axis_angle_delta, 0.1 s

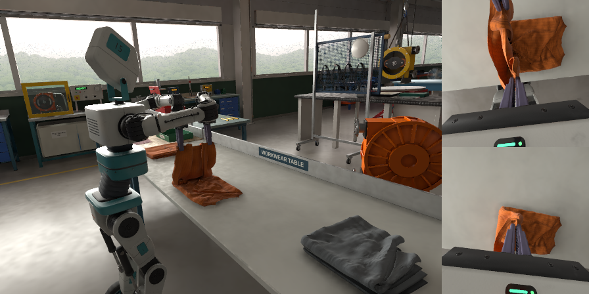R 511 -105 1039, 7 -1 -100, -10 -100 0, 5. L 333 -89 1039, 0 0 -100, -10 -100 0, 4. Base. Camera -398 -1370 1417, 60 76 -25, 78 -63 -5

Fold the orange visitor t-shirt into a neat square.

right position: 0.0 -0.3 -0.6; gripper: 0.0
left position: -0.1 -0.4 -0.6; rotation: -0.95 0.02 -0.31 0.1; gripper: 0.0
base: 0.0 0.0 0.0
